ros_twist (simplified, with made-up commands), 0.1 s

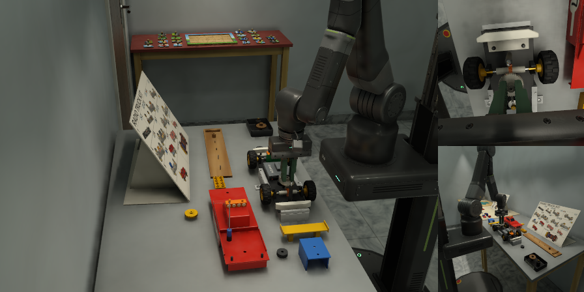R 336 87 89, -1 0 -100, 100 1 -1, 11. Base. Camera 673 1165 776, -11 -88 -47, -99 13 0

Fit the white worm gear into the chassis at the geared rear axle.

twist: {linear: {x: -0.006, y: 0.002, z: -0.024}, angular: {x: 0.00, y: 0.00, z: 0.00}}
gripper: {position: 0.008}
cmd_vel: {linear: {x: 0.000, y: 0.000}, angular: {z: 0.00}}
